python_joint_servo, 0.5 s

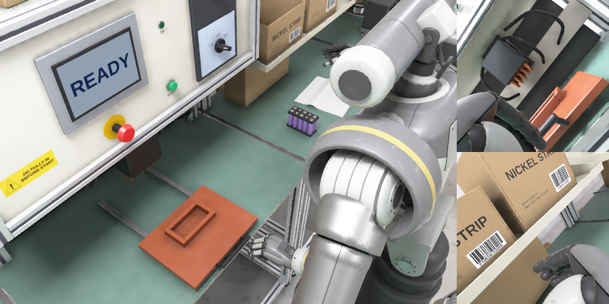R joints -11 30 39 129 -139 46 -96, 499 -435 245, 81 47 -36, 47 -88 -9, 81, tips 13 -10 103, 18 89 104, 3 90 105, -11 90 102, -24 88 86. L joints 1 53 -71 131 -74 -82 92, 326 171 48, 58 17 -79, -81 2 -59, 6, tips 13 -30 104, 17 -48 105, 4 -49 105, -11 -49 102, -23 -51 91. Torso joints 214. Camera 29 630 915, 46 -56 -69, -79 -62 -3
right.servo_j([-0.185, 0.519, 0.686, 2.255, -2.419, 0.811, -1.673])
right.gripper.move(0.081)
right.move_thumb(0.013, -0.010, 0.103)
right.move_index(0.018, 0.089, 0.104)
right.move_middle(0.003, 0.090, 0.105)
right.move_ring(-0.011, 0.090, 0.102)
right.move_little(-0.024, 0.088, 0.086)
left.servo_j([0.021, 0.917, -1.233, 2.290, -1.291, -1.436, 1.609])
left.gripper.move(0.006)
left.move_thumb(0.013, -0.030, 0.104)
left.move_index(0.017, -0.048, 0.105)
left.move_middle(0.004, -0.049, 0.105)
left.move_ring(-0.011, -0.049, 0.102)
left.move_little(-0.023, -0.051, 0.091)
torso.move(0.214)

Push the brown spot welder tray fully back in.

right.servo_j([-0.183, 0.520, 0.686, 2.256, -2.420, 0.813, -1.672])
left.servo_j([0.089, 0.933, -1.173, 2.237, -1.189, -1.376, 1.647])
left.move_middle(0.004, -0.050, 0.105)
